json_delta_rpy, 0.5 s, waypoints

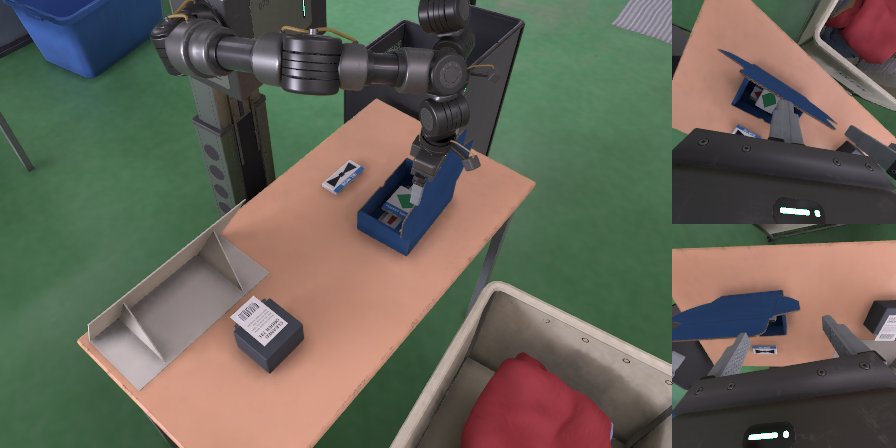R 609 -129 334, -8 5 -100, 10 -99 -6, 101. L 584 46 343, 17 0 -99, 32 -94 6, 0. Base. Camera 935 -927 1252, -36 51 -78, 82 57 -1

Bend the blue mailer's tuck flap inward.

{"right": {"position": {"x": -10.7, "y": 4.8, "z": -76.2}, "rotation": {"roll": 0.2, "pitch": 1.3, "yaw": -17.4}}, "left": {"position": {"x": 0.9, "y": 1.4, "z": -0.1}, "rotation": {"roll": -0.3, "pitch": -0.2, "yaw": -0.2}, "grip": 0.01}}
